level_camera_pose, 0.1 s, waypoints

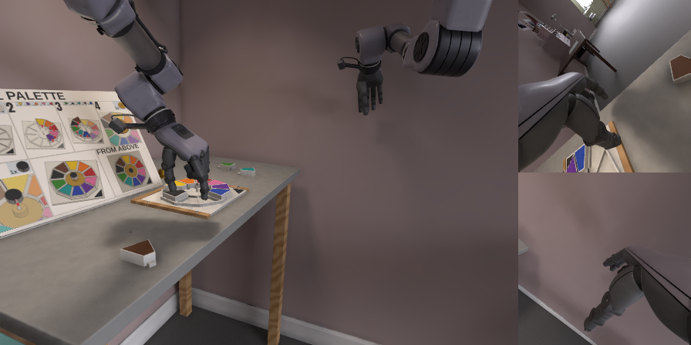R 348 45 1044, 17 99 -1, 26 -4 96, 96, tips 15 -12 123, 26 105 124, 5 106 125, -16 106 122, -40 102 103. L -138 207 632, 9 99 14, -91 3 41, 48, tips 15 -3 124, 24 -89 126, 5 -43 74, -11 -40 66, -27 -38 60. Base. Camera 286, 1 25 97, 100 -5 0
R587511511517599499526496596096t500500500i500500500m500500500r500500500l500500500 L465552408509599514409503541048t500500500i500500500m500500500r500500500l500500500 B500500500

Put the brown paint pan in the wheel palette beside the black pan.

L459552386504600505414501550049l500500499
